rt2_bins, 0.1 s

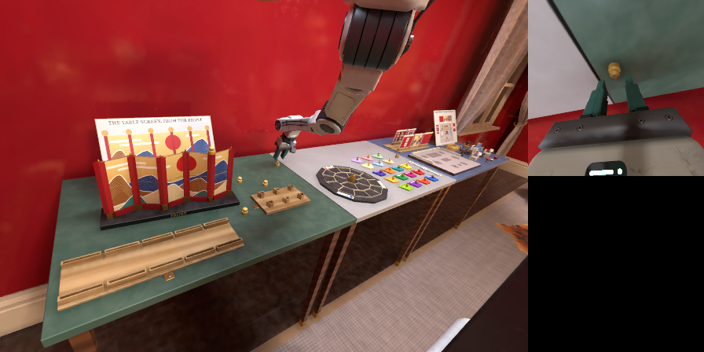R 933 -302 50, 37 -2 -93, 7 100 0, 34. Base. Camera -22 456 570, 72 -51 -47, -52 -85 13

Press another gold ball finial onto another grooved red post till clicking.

0 128 128 127 128 128 128 163 128 128 128
